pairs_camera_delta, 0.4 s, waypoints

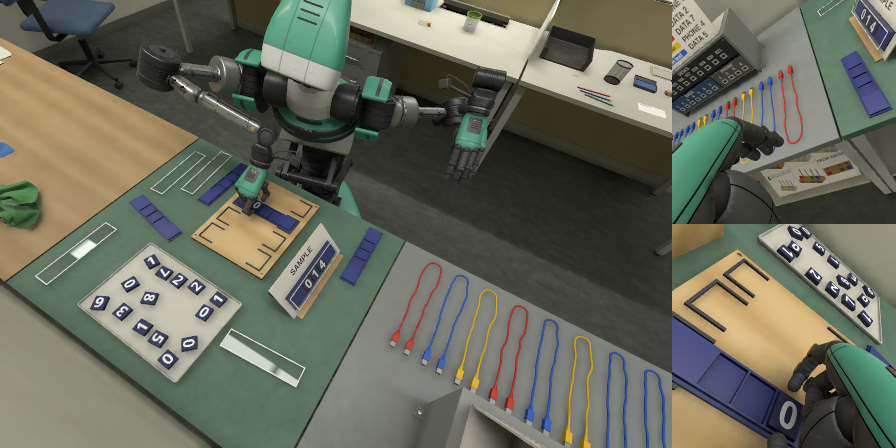R -240 -51 1007, -7 60 80, -48 68 -56, 26, tips 16 18 107, 16 75 108, 6 44 65, -10 42 57, -22 40 52. L 322 -170 911, -9 59 80, 25 -77 59, 96, tips 15 12 123, 21 -106 124, 4 -106 125, -13 -107 122, -28 -104 102. Base. Camera 821, 9 -59 -81

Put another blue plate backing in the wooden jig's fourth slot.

R: position x=+1 y=-6 z=-8 rotation rx=-0.2 ry=-0.7 rz=+0.6 grip=+1 thumb thumb_x=+0 thumb_y=+0 thumb_z=+0 index index_x=+0 index_y=+1 index_z=+0 middle middle_x=+0 middle_y=-1 middle_z=+9 ring ring_x=+0 ring_y=-2 ring_z=+9 little little_x=+1 little_y=-1 little_z=+5 | L: position x=-1 y=-1 z=+0 rotation rx=+0.2 ry=+0.1 rz=-0.2 | base forward=+0 left=+0 turn_left=+0.0
